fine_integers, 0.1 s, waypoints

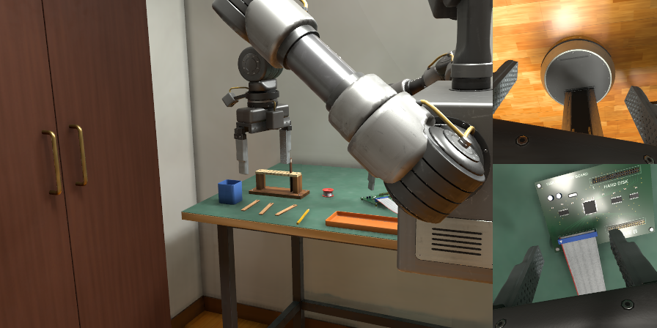R 374 -755 66, 13 -11 -99, -67 -74 0, 68. L 455 -46 287, 0 0 -100, -37 -93 0, 110. Camera -42 1032 556, 44 -87 -22, -90 -44 -4
37401,-75533,6561,28696,-10974,2488,6773,45526,-4643,28730,30843,-5945,-47,11000

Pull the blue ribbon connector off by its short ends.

37451,-75464,6694,28677,-10951,2561,6772,45486,-4608,28776,30812,-6134,-69,11000
